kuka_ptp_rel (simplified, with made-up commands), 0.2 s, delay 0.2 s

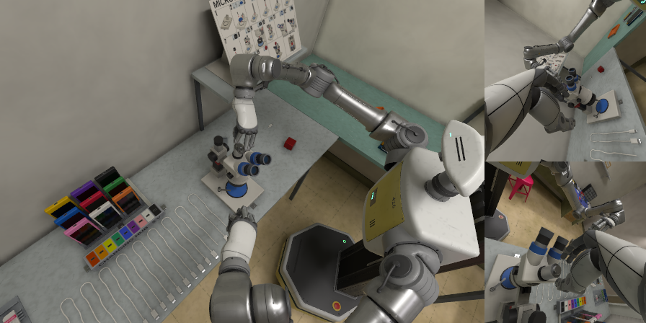R joints 91 39 -45 82 120 -89 -63, 640 3 351, 22 17 -96, -62 78 0, 44, tips 14 21 134, 26 81 135, 7 81 135, -11 44 70. L joints 37 61 12 117 117 -81 -40, 548 279 339, 37 -40 -84, 6 91 -41, 48, tips 13 -19 134, 25 -83 135, 7 -83 135, -11 -44 71. Torso joints 682. Base. Camera 501 491 995, 13 -54 -83, -94 -34 7

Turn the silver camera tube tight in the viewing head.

R: PTP_REL {A1 1.61, A2 -3.08, A3 -1.23, A4 -6.52, A5 0.85, A6 -4.94, A7 -0.33}
R: GRIP(43.9)
L: PTP_REL {A1 0.05, A2 0.00, A3 -0.05, A4 0.03, A5 -0.03, A6 0.02, A7 0.05}
L: GRIP(47.4)
